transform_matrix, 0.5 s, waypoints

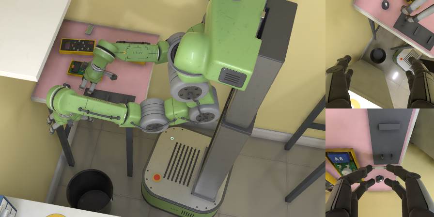R 509 79 61, 37 7 -93, -19 98 0, 29, tips 18 -23 147, 18 22 147, -18 18 146, -18 -19 146. L 460 300 141, 15 -21 -97, -76 -65 3, 126, tips 18 74 147, 18 -74 147, -18 -74 147, -18 74 147. Base. Camera -10 858 1366, 12 -51 -85, -94 -33 7
right matrix: -0.910 -0.185 0.371 0.509 -0.172 0.983 0.069 0.079 -0.377 -0.001 -0.926 0.061; gripper: 0.029; thumb: 0.018 -0.023 0.147; index: 0.018 0.022 0.147; middle: -0.018 0.018 0.146; ring: -0.018 -0.019 0.146
left matrix: 0.635 -0.758 0.147 0.460 -0.729 -0.651 -0.210 0.300 0.255 0.026 -0.966 0.141; gripper: 0.126; thumb: 0.018 0.074 0.147; index: 0.018 -0.074 0.147; middle: -0.018 -0.074 0.147; ring: -0.018 0.074 0.147
base: 0.000 0.000 0.000

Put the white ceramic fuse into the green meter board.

right matrix: -0.911 -0.184 0.370 0.546 -0.171 0.983 0.068 -0.014 -0.376 -0.002 -0.927 0.072; gripper: 0.013; thumb: 0.018 -0.017 0.145; index: 0.018 0.013 0.144; middle: -0.018 0.014 0.144; ring: -0.018 -0.015 0.144
left matrix: 0.635 -0.758 0.149 0.460 -0.729 -0.651 -0.209 0.300 0.255 0.024 -0.967 0.141
